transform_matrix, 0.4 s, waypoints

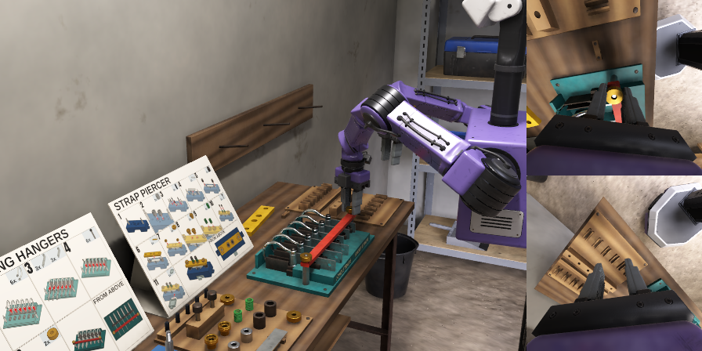R 365 -379 175, 5 -4 -100, -76 65 -6, 38. L 436 -135 86, 0 0 -100, -89 46 0, 29. Base. Camera 90 1511 759, 34 -89 -32, -94 -35 -2
right matrix: -0.653 -0.756 0.046 0.365 -0.757 0.652 -0.038 -0.379 -0.001 -0.059 -0.998 0.175; gripper: 0.038
left matrix: -0.458 -0.889 -0.001 0.436 -0.889 0.458 0.004 -0.135 -0.003 0.003 -1.000 0.086; gripper: 0.029
base: 0.000 0.000 0.000

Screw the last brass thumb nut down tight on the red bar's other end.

right matrix: -0.653 -0.756 0.045 0.365 -0.757 0.652 -0.038 -0.378 -0.001 -0.059 -0.998 0.175
left matrix: -0.982 -0.191 0.003 0.437 -0.191 0.982 0.004 -0.134 -0.003 0.003 -1.000 0.086; gripper: 0.022
